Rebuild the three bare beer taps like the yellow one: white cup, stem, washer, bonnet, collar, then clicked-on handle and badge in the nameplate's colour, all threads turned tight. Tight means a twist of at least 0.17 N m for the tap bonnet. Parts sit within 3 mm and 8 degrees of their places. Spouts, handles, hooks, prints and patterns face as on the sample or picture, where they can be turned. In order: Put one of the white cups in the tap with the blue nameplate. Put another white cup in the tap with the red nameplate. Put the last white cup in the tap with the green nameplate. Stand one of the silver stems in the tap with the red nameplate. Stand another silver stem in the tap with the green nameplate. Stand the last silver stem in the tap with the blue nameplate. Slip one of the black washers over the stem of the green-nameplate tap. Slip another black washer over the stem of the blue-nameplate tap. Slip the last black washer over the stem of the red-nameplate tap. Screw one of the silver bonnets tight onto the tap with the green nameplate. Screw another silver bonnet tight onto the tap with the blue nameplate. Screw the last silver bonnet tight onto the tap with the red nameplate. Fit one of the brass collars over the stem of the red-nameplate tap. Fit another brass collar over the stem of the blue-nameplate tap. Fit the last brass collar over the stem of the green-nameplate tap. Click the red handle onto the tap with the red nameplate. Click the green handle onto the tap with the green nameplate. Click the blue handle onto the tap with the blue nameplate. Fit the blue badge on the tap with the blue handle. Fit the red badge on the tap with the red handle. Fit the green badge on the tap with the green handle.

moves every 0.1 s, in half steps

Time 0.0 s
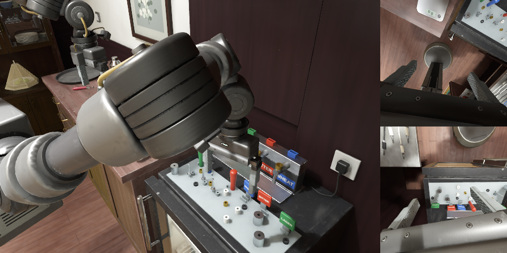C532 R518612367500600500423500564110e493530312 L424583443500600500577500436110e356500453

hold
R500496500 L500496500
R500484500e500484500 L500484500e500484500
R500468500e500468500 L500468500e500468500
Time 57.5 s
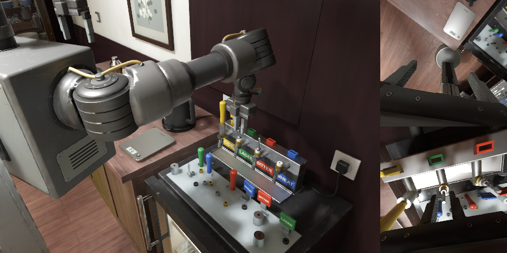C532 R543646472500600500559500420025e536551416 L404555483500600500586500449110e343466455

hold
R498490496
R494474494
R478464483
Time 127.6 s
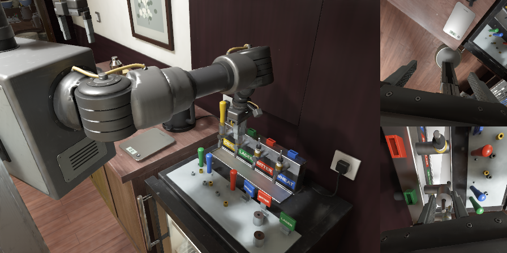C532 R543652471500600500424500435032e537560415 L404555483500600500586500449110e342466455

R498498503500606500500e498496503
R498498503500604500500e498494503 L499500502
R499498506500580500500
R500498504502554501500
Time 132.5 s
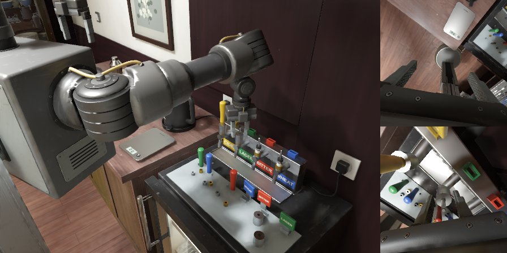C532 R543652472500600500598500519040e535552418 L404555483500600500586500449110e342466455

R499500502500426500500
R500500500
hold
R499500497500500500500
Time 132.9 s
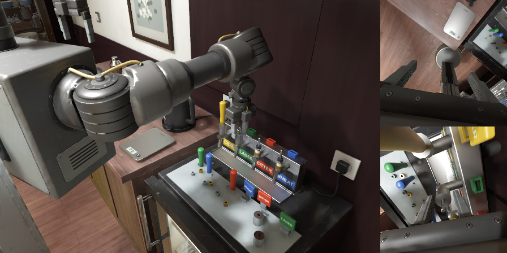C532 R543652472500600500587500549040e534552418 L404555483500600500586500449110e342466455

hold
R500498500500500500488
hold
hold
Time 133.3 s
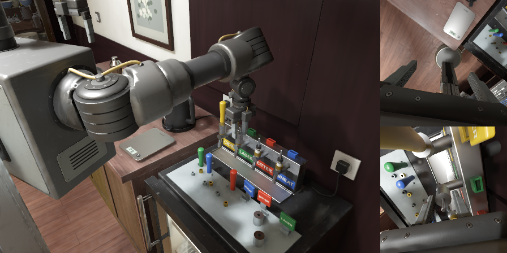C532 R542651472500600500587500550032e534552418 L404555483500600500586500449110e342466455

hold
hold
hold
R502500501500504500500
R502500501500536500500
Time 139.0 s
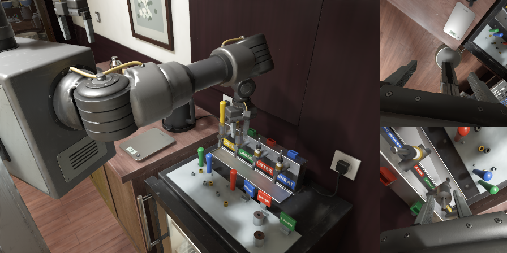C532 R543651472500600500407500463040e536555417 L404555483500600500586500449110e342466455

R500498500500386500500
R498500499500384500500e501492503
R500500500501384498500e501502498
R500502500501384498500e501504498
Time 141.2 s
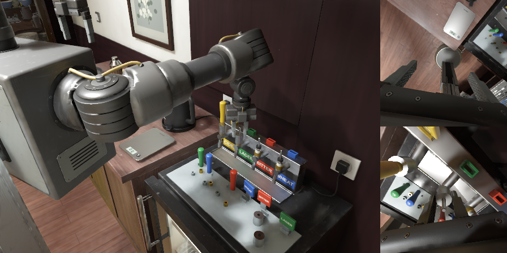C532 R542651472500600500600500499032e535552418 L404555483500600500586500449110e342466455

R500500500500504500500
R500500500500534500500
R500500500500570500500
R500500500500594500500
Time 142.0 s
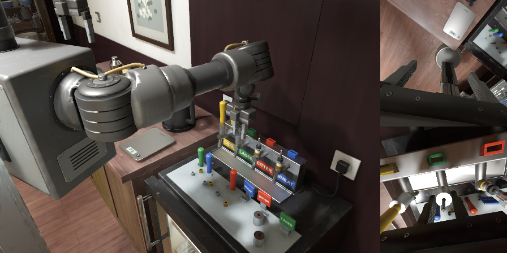C532 R543651472500600500556500417032e536559416 L404555483500600500586500449110e342466455

R498500499500476500500
hold
hold
hold
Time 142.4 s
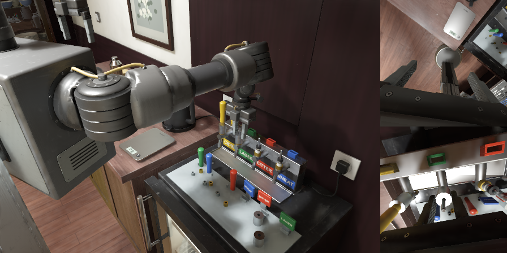C532 R543651472500600500564500423032e536558416 L404555483500600500586500449110e342466455

hold
R498500499500508500500
R498500499500520500500
R498500499500526500500
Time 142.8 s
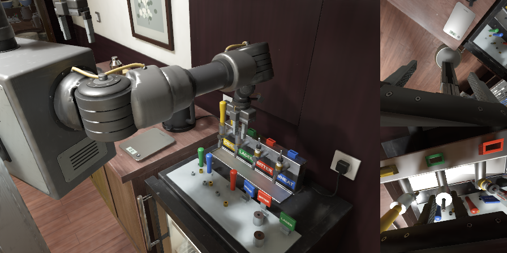C532 R543651472500600500559500419032e536559416 L404555483500600500586500449110e342466455

R498500499500528500500
R498500499500528500500
R497500501500528500500
R497500501500528500500
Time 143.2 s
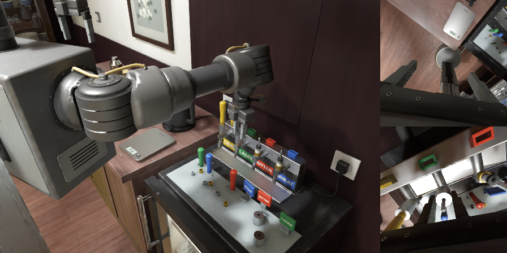C532 R543652472500600500543500410032e536560415 L404555483500600500586500449110e342466455

R497500501500526500500
R497500501500518500500
hold
hold
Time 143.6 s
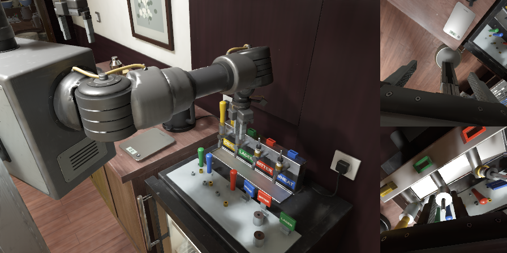C532 R543652471500600500532500405032e536561415 L404555483500600500586500449110e342466455

R499500502500502500514
hold
hold
hold
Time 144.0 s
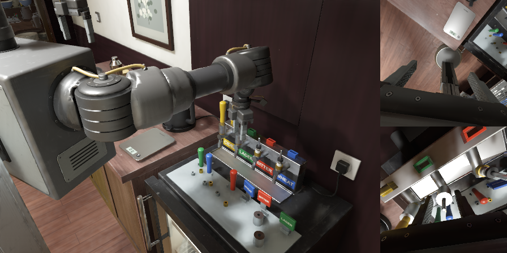C532 R543652472500600500532500405046e536561415 L404555483500600500586500449110e342466455

hold
hold
R501496498
R501476498e503474499
R499456497e505454496
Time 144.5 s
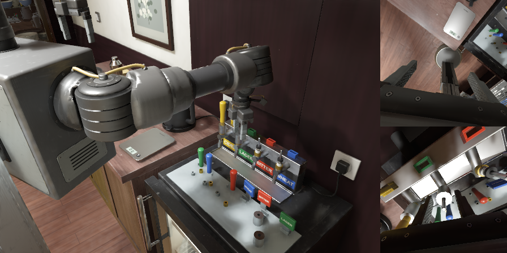C532 R543650472500600500532500405046e537559415 L404555483500600500586500449110e342466455

R501438491e511444485
R501434478e514440476
R504440456500498500500e527448453
R505454436500494500500e536458433
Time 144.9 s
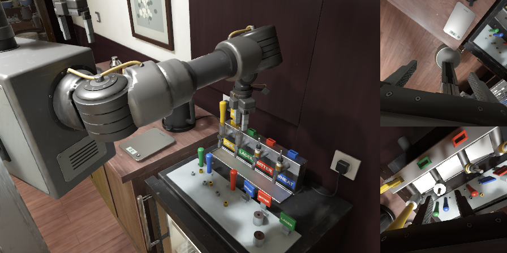C532 R543637467501600500532500405046e540547410 L404555483500600500586500449110e342466455

R507474412499490502500
R511492398499486502500
R511508393499482502500
R508522394500480500500
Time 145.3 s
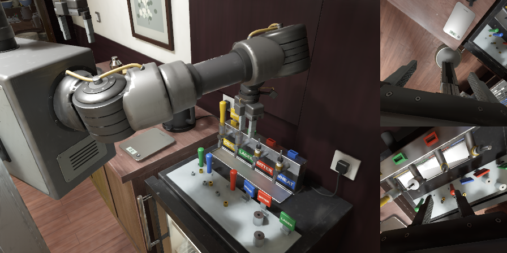C532 R545635447500600500541500409046e549544391 L404555483500600500586500449110e342466455

R507540396500480500500
R507556396500478500500
R509568401499476502500
R508576406499478502500
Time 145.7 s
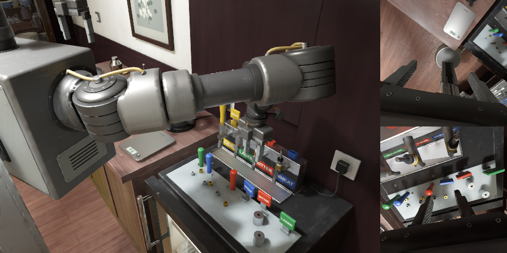C532 R546645426500600500555500417046e554550371 L404555483500600500586500449110e342466455

R510582407498478499500
R508582410500480500500
R506580413500482500500
R505578420500486500500
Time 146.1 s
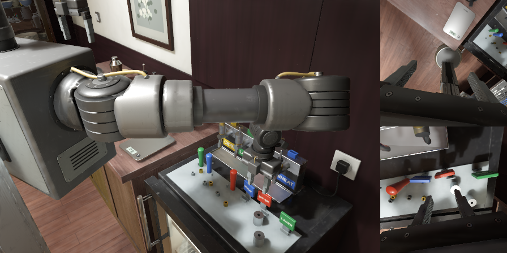C532 R548663407500600500567500426046e555559357 L404555483500600500586500449110e342466455

R503566442500490500500
R504550465
R503526488
hold
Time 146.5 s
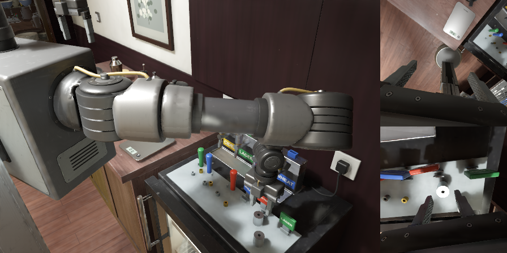C532 R549673398500600500570500429046e555564352 L404555483500600500586500449110e342466455

R499500502
hold
R498502499
R497518498
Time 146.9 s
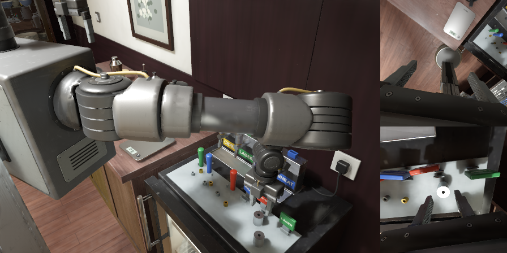C532 R549674398500600500570500429046e555564352 L404555483500600500586500449110e342466455

R494536499
R496540500
R499534502
R499526502
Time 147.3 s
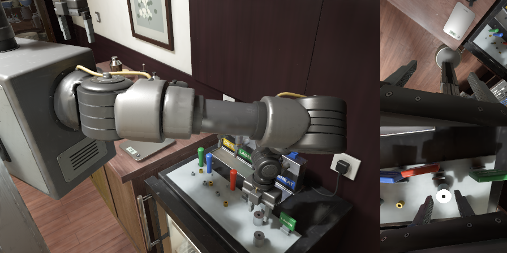C532 R548681398500600500570500429046e554568355 L404555483500600500586500449110e342466455

R500518500
hold
hold
hold
R500500500500500500481
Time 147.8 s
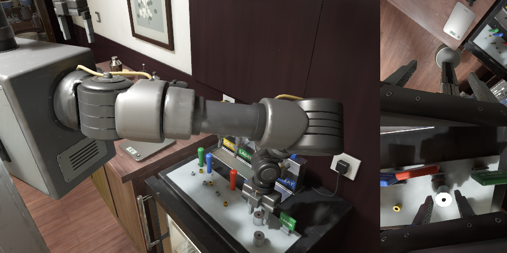C532 R548683398500600500570500429046e554570356 L404555483500600500586500449110e342466455

hold
hold
hold
hold
hold
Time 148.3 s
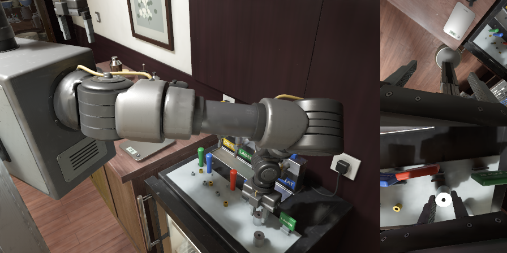C532 R548684398500600500570500429032e554570356 L404555483500600500586500449110e342466455

R500488500500500500495
R502468504
R508442514501486498500
R514416524500462500500
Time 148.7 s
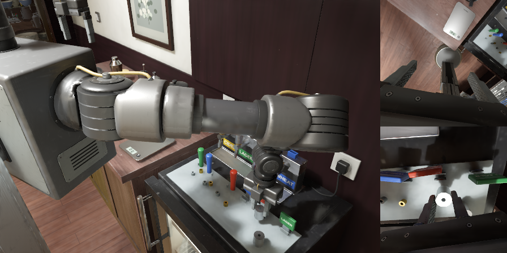C532 R549675400500600500575500434032e554567354 L404555483500600500586500449110e342466455

R520402530500438500500
R522402534500422500500
R524408535498412499500
R522414534498412499500e502452517 Le500500500
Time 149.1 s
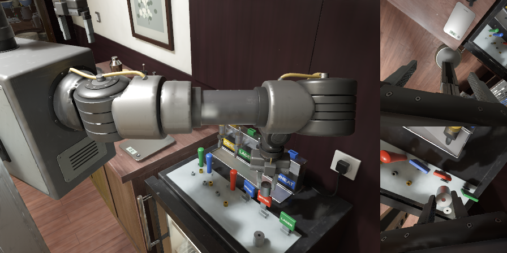C532 R554655407500600500599500485032e555557353 L404555483500600500586500449110e342466455

R520418533500410500500e499454518
R520420530500410500500e498456515
R521424531500410500500e497458521
R525426537500410500500
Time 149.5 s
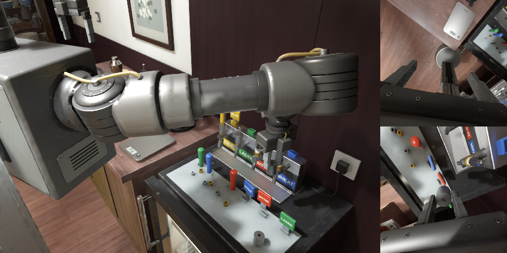C532 R559639413500600500588500547032e555548357 L404555483500600500586500449110e342466455

R530434545500414500500
R536446553498420499500
R542464559498428499500
R544484564501438498500
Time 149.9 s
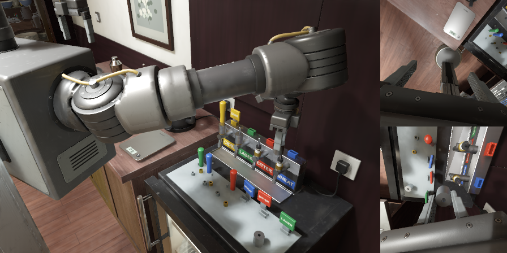C532 R567629424500600500550500587032e554541367 L404555483500600500586500449110e342466455

R539502557501454498500
R526516538501472498500
R516518521500486500500
hold
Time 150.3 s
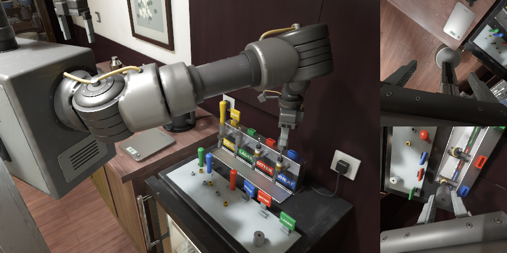C532 R572632432500600500533500594032e552541378 L404555483500600500586500449110e342466455

hold
hold
hold
hold
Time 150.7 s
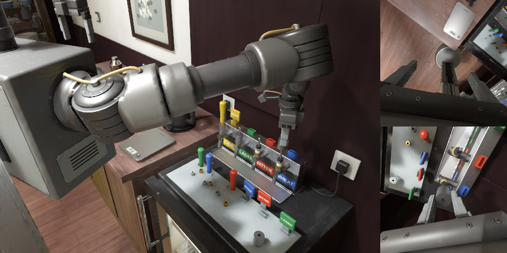C532 R572632432500600500533500594032e552541378 L404555483500600500586500449110e342466455

R499518502
R500536500
R500540500
R502532501
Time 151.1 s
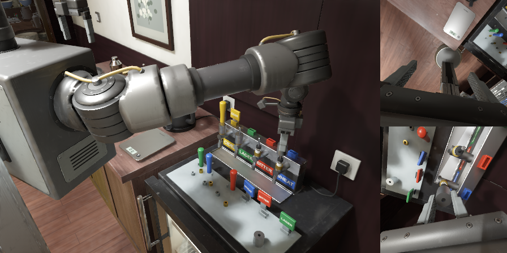C532 R572638432500600500533500594032e552545379 L404555483500600500586500449110e342466455

R500524500
R500514500
R498506499
hold
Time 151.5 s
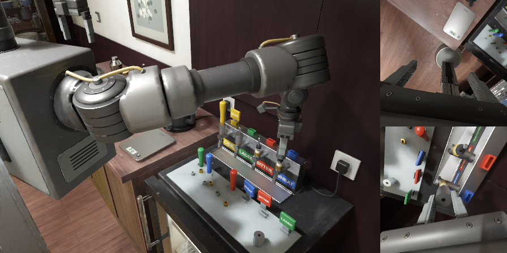C532 R572641432500600500533500594032e552547380 L404555483500600500586500449110e342466455

hold
hold
R500502500
R500506500
R500508500
